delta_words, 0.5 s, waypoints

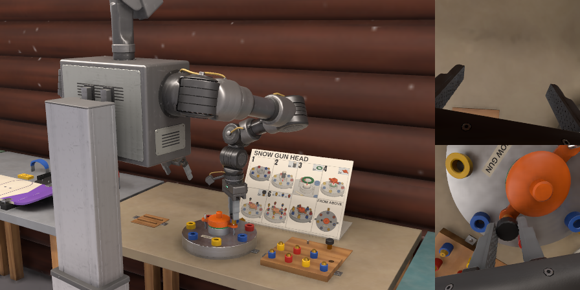R 54 667 1725, 1 100 0, -34 0 94, 27. L -162 615 2050, 29 88 37, 79 0 -62, 110. Base. Camera 788, 0 23 97, 100 1 0

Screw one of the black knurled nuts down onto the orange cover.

R left 1 cw 61 close 9 L right 0 B500500500
